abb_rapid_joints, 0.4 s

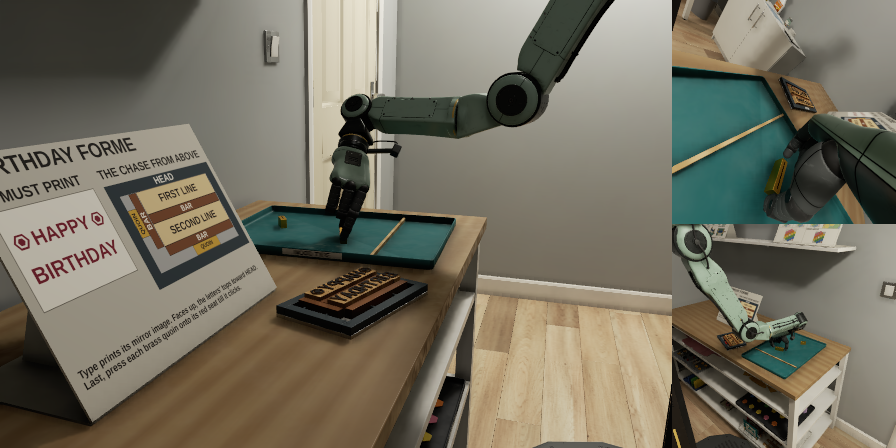R joints -1 21 69 41 -99 -122, 562 144 32, 19 16 -97, -53 85 4, 42, tips 19 14 149, 19 98 150, 8 53 90, -13 49 80. Torso joints 725. Base. Camera -54 1205 349, 50 -83 -24, -86 -51 0
MoveAbsJ [-1.4,20.8,69.0,40.6,-98.7,-121.8], vmax, fine, tool0;
g_MoveTo 42.0;
Set_thumb [19.4,14.2,148.7];
Set_index [19.3,98.0,149.7];
Set_middle [7.9,52.6,89.7];
Set_ring [-13.4,48.6,79.6];
Set_torso [725.2];
Set_base [0.0,0.0,0.0];

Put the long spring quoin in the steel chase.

MoveAbsJ [-1.4,20.8,68.4,40.5,-98.1,-122.2], vmax, fine, tool0;
g_MoveTo 41.1;
Set_thumb [19.4,16.2,148.7];
Set_index [19.3,96.1,149.7];
Set_middle [7.9,52.9,90.0];
Set_ring [-14.1,48.1,79.7];
Set_base [0.0,-0.1,0.0];
